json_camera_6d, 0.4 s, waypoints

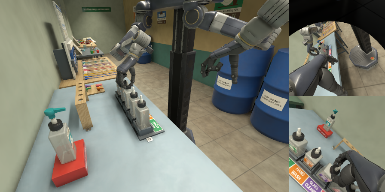R -86 -56 689, 5 89 46, -83 30 -48, 27, tips 15 26 124, 24 67 125, 6 68 125, -10 43 56, -22 42 51. L 284 -73 511, 5 88 47, 62 34 -71, 94, tips 15 8 124, 24 -101 125, 6 -101 125, -10 -40 66, -21 -39 60. Base. Camera 1222, -5 -88 -46
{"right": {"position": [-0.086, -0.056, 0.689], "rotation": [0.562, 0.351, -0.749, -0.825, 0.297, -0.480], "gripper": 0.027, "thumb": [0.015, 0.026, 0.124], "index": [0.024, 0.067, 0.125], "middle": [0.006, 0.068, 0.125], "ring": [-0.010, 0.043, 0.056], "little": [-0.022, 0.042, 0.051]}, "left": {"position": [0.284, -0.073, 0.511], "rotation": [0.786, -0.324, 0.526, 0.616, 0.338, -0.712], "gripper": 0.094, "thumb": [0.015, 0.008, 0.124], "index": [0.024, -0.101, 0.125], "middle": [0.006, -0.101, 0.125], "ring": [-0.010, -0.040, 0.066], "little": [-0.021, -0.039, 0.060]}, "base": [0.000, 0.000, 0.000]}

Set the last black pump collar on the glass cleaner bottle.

{"right": {"position": [-0.085, -0.055, 0.690], "rotation": [0.235, 0.444, -0.865, -0.971, 0.146, -0.189], "gripper": 0.025, "thumb": [0.015, 0.025, 0.124], "index": [0.024, 0.068, 0.125], "middle": [0.006, 0.069, 0.125], "ring": [-0.011, 0.043, 0.055], "little": [-0.021, 0.042, 0.051]}, "left": {"position": [0.284, -0.073, 0.511], "rotation": [0.786, -0.324, 0.526, 0.616, 0.337, -0.712], "gripper": 0.094, "thumb": [0.015, 0.008, 0.125], "index": [0.024, -0.101, 0.126], "middle": [0.006, -0.101, 0.125], "ring": [-0.010, -0.040, 0.066], "little": [-0.021, -0.039, 0.060]}, "base": [0.000, 0.000, 0.000]}
